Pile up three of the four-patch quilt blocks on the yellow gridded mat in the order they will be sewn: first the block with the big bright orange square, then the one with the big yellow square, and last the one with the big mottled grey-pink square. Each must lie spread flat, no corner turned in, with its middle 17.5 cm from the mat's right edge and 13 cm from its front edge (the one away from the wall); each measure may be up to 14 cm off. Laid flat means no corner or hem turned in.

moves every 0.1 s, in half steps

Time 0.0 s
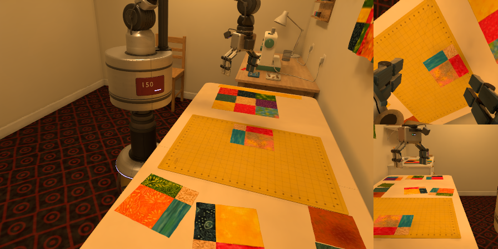C529 R554567492500600500588500547120e494456525

R500500500500500500460
R493506490500500500460
R481514476498502499460
R462526455498502499460
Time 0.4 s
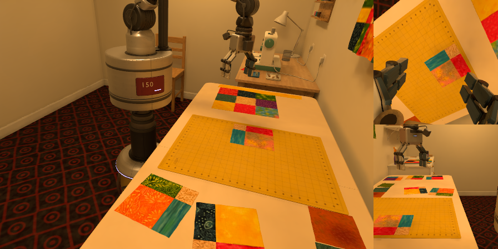C529 R552568489500600499589500546103e494457524

R445536439495504497460
R435542425495504497460
R429548420493504498460
R430548416493504498460
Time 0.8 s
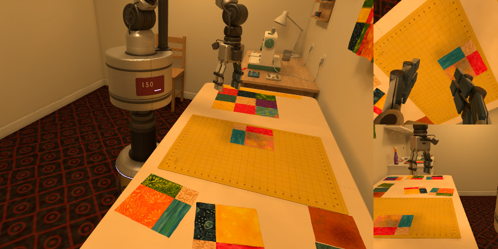C529 R540576476502600496590500544066e490457517

R428550417493506498460
R428548417493506498468
R428548417493506498500
R428548417491504498500
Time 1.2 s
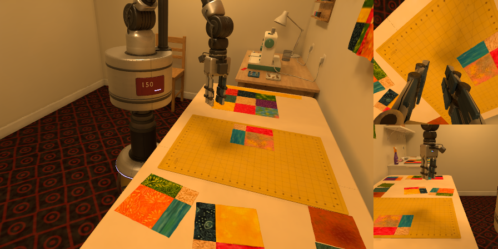C529 R527585460504600492591500541030e486461507

R428550415491504498500
R428550417493504498500
R428548417493506498500
R428548417493506498500
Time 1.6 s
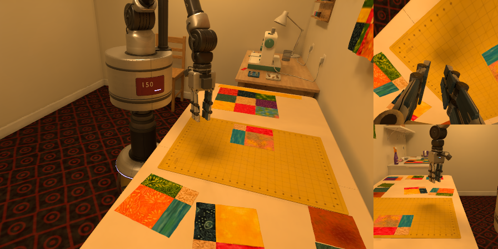C529 R513595444505599488592500538029e482467496

R428548417491506498500
R428548417493504498500
R428550417493504498500
R430548414493504498500
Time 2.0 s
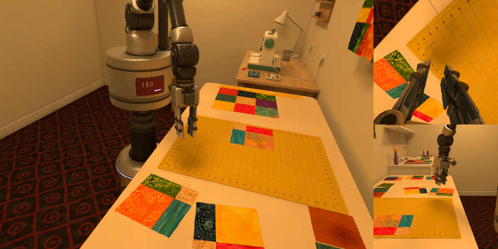C529 R499604428506599484593500536029e475475486

R430548416493506498500
R428548415493506498500
R428550417493504498500
R431548418493504498500
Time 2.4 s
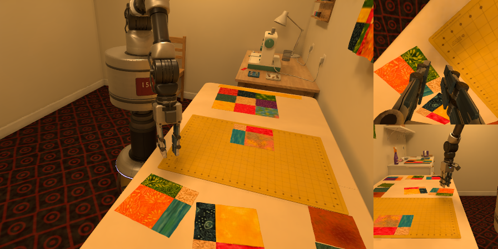C529 R488612415507598481594500533029e467485476

R434546421
R443538433496502499500
R454530449496502499500
R472518468
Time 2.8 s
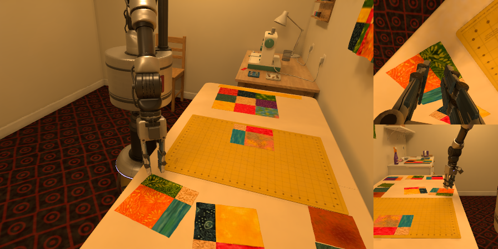C529 R477620402508597478595499532029e460496470

R487508485
hold
hold
hold
hold
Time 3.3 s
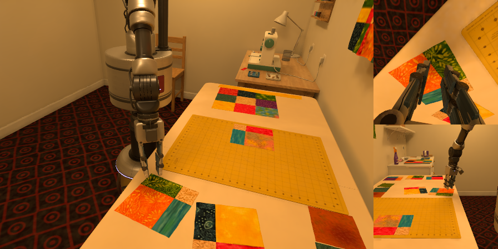C529 R475621400508597477595500531029e459498469

R502520506
R501540512
R502552516
R501546512
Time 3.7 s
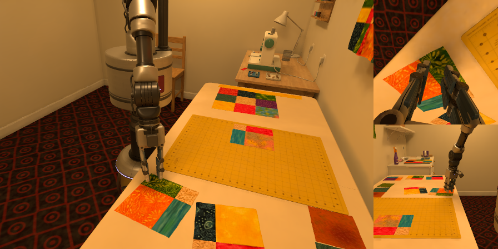C529 R475628402508597477595500531029e459502468

R500538508
R499532504
R500520500
hold
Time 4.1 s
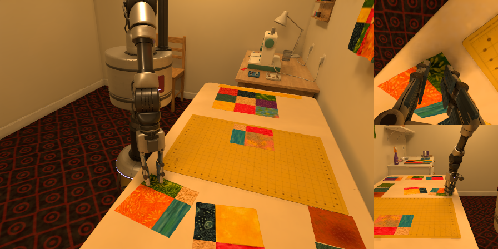C529 R475632402508597477595500531029e460506467

hold
R501506502500500500490
R499504502500500500490
R499504502500500500490
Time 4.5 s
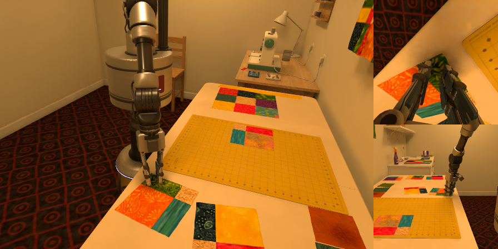C529 R475632403508597477595500531020e460505467

R499504502500500500490
R501504502500500500490
R500504500500500500493
hold
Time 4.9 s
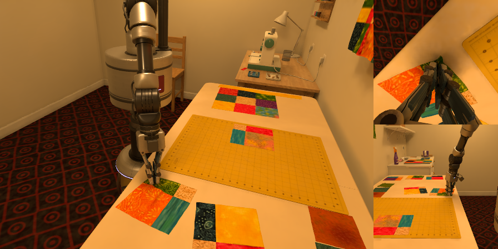C529 R475632403508597477595500531006e460506467

R500502500498500501495
hold
R502500501
R504484505500504500500
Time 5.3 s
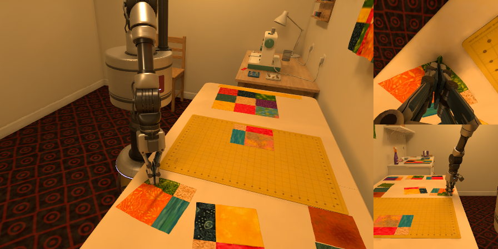C529 R475632403507597477595500531001e460505467

R509466510500510500500
R515454516500520500500
R521458521500526500500
R519470522502524499500
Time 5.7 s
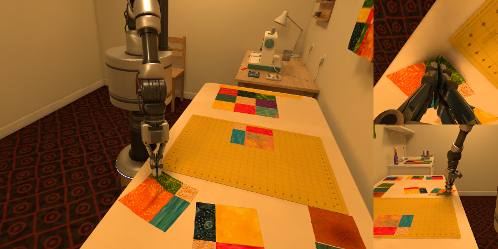C529 R478625406505597476598500519001e462498470

R515480516500518500500
R507490510500512500500
hold
hold
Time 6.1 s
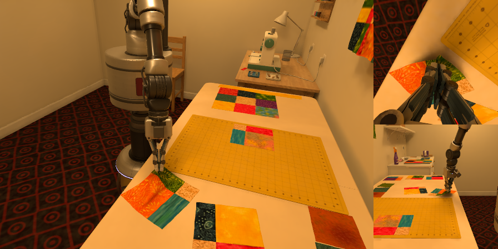C529 R480623408503597475599500512001e465495471

R500500500
hold
R506500505500504500500
R512500513500512500500
R522500525500522500500
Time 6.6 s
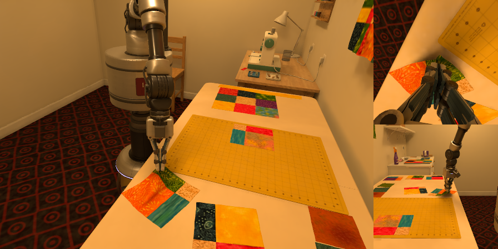C529 R480623409502597476600500509001e465495472

R531500537500532500500
R540500545502536499500
R545500549502540499500
R548500553502542499500
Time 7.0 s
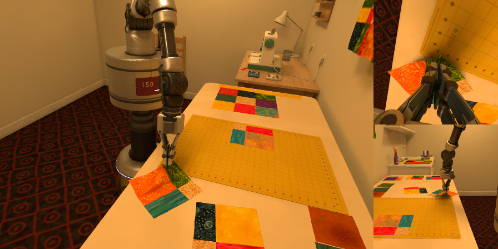C529 R488623418496597476599500484001e472493475

R554500557500542500500
R559500560500542500500
R567500566500542500500
R574500568500542500500
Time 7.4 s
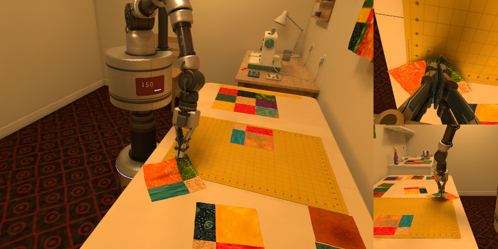C529 R500623429490597478591500459001e483491480

R583500572500540500500
R587500573502538499500
R591500572502536499500
R592502567502532499500
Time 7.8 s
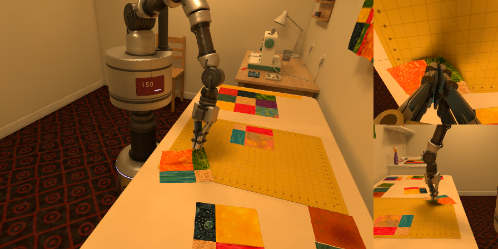C529 R516623443484597481578501438001e495492488

R592506565500528500500
R586512559500526500500
R575514549499520498500
R558520535501514498500
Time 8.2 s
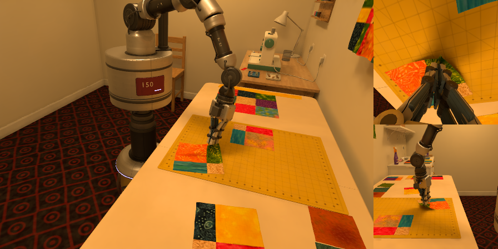C529 R531625453482597483568500427001e505496496

R538526524501508498500
R522530512500506500500
R510534505
R502528501
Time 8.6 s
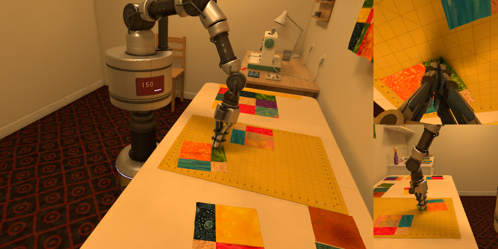C529 R536630456481597484565500424001e509502498

hold
hold
hold
hold
R500502500500500500540
